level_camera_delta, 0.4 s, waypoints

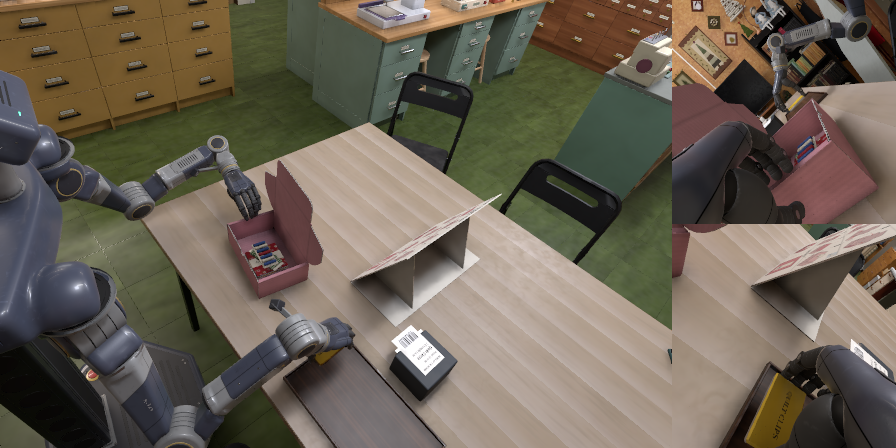R 78 921 475, 0 100 0, 73 0 69, 75, tips 15 2 125, 21 92 126, 4 92 125, -13 92 122, -27 88 109. L -182 913 902, 38 83 -42, -39 55 74, 31, tips 15 -24 125, 21 -69 125, 4 -69 125, -12 -70 122, -27 -72 110. Base. Camera 992, 8 71 70, 99 -11 0

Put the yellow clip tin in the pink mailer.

R476475524500467501485t499518500i500490501m500493499r500498500l500500499 L500503500500500501498t500500500i500503500m499500500r500500500l500500500 B500500500
